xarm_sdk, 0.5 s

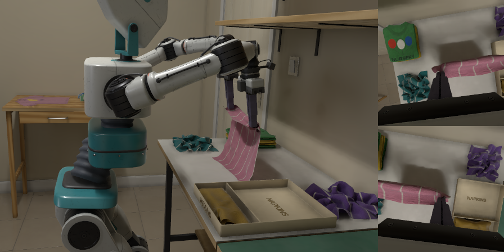R 514 -75 215, 15 0 -99, 0 -100 0, 2. L 516 174 232, 15 -1 -99, -1 -100 1, 2. Base. Camera -30 -1318 513, 23 94 -23, 97 -23 5
right.set_servo_cartesian([514.4, -74.8, 214.6, 180.0, -8.4, -0.2])
right.set_gripper_position(11)
left.set_servo_cartesian([515.9, 174.2, 231.9, 179.6, -8.6, -0.8])
left.set_gripper_position(14)
base.move(0.0, 0.0, 0.0)

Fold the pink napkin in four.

right.set_servo_cartesian([566.0, -68.8, 270.3, 179.6, -11.9, -0.4])
right.set_gripper_position(0)
left.set_servo_cartesian([567.3, 181.2, 289.0, 179.5, -12.3, -0.8])
left.set_gripper_position(0)
base.move(-0.7, 0.1, 0.1)
